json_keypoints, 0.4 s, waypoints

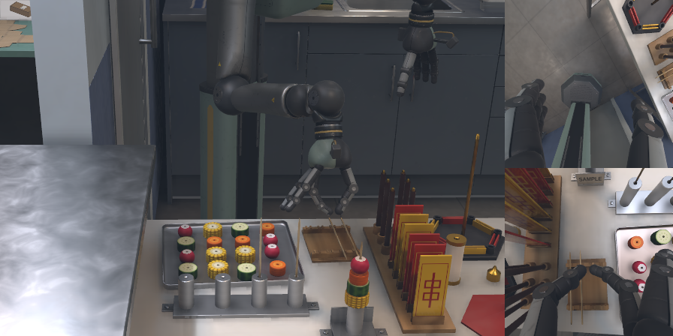R 516 -510 121, 31 -31 -90, -73 -68 -2, 3, tips 0 -13 144, 23 98 133, 0 8 145, -23 102 130. L 481 -61 280, 0 0 -100, 0 -100 0, 126, tips 0 76 145, 23 -74 147, 0 -74 147, -23 -74 147. Base. Camera 1195 -1807 855, -52 75 -41, 82 57 2
{"right": {"points": [478.8, -472.5, 229.1, 524.8, -501.8, 121.6, 507.7, -517.8, 121.1], "thumb": [0.0, -12.8, 144.0], "index": [23.0, 98.5, 132.8], "middle": [0.0, 8.3, 145.0], "ring": [-23.0, 101.5, 130.1]}, "left": {"points": [481.6, -61.4, 399.8, 481.3, -134.4, 279.8, 481.3, 11.7, 279.9], "thumb": [0.0, 75.7, 144.9], "index": [23.0, -74.1, 146.5], "middle": [0.0, -74.1, 146.5], "ring": [-23.0, -74.1, 146.5]}, "base": [0.0, 0.0, 0.000]}

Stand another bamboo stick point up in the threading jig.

{"right": {"points": [518.0, -471.5, 193.9, 537.2, -469.2, 74.6, 515.1, -489.0, 74.3], "thumb": [0.0, -14.6, 145.3], "index": [23.0, 102.7, 128.9], "middle": [0.0, 12.9, 147.0], "ring": [-23.0, 103.7, 128.0]}, "left": {"points": [481.3, -61.3, 399.9, 481.2, -134.4, 279.9, 481.2, 11.7, 279.8]}, "base": [0.0, -0.1, 0.000]}
